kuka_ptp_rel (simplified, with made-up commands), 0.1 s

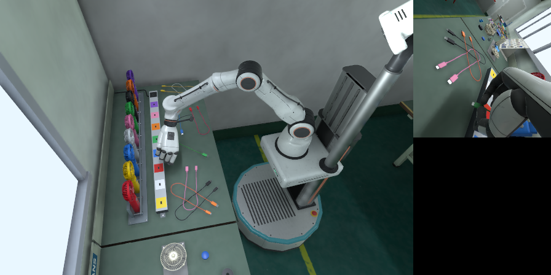R joints 24 43 85 -108 -73 54, 704 -115 56, 34 2 -94, 7 100 5, 0, tips 25 53 154, 26 81 156, 9 62 97, -14 59 86, -30 57 78. Torso joints 479. Base. Camera 675 661 1137, -15 -62 -77, -97 24 -1

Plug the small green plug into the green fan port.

PTP_REL {A1 -0.04, A2 0.84, A3 -0.50, A4 0.07, A5 0.29, A6 -0.39}
